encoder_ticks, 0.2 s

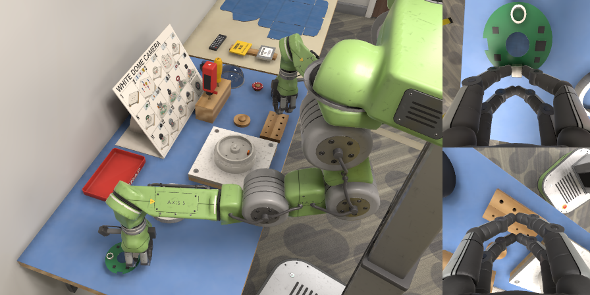R joints 20 -31 63 72 132 132 -29, 397 -313 91, 0 1 -100, -77 64 1, 0, tips 18 -7 146, 18 6 146, -18 6 146, -18 -7 146. L joints 30 -23 80 29 33 -105 126, 428 396 52, 0 0 -100, 54 -84 0, 9, tips 19 13 145, 18 -12 145, -18 -5 145, -18 4 146. Torso joints 834. Base. Camera -39 723 1042, 38 -57 -72, -82 -57 2
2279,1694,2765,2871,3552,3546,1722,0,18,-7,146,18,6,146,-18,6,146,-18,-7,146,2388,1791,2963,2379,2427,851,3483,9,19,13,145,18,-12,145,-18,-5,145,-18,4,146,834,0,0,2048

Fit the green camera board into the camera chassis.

2279,1694,2764,2871,3552,3546,1722,0,18,-4,144,18,3,145,-18,3,145,-18,-4,145,2384,1784,2972,2383,2430,844,3481,0,19,-14,130,18,26,120,-18,32,117,-18,-35,114,835,0,0,2048
